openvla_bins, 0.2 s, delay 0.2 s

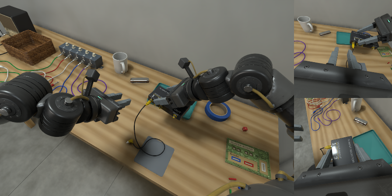R 61 -9 583, -58 12 81, 64 -56 54, 69. L -79 4 524, 51 -15 84, 78 50 -38, 29. Camera 605, 5 -66 -75

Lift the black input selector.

117 124 131 128 127 127 116 132 128 137 128 127 126 66
